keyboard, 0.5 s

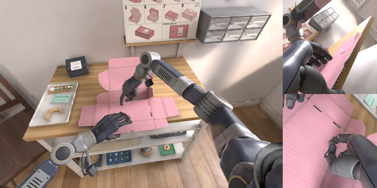R -42 534 478, 14 99 2, -98 14 -15, 0, tips 33 78 94, 28 110 121, 5 40 64, -10 38 58, -22 37 54. L -78 529 306, 45 75 48, -62 65 -44, 67, tips 17 -5 124, 21 -87 125, 4 -87 125, -12 -87 122, -27 -89 109. Base. Head -14 46. Camera 1335, 0 72 70, 100 0 0

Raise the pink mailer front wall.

R> index 0 2 -1 L> a1 r23 w20 k5 q4 j6 x14 thumb -2 -3 1
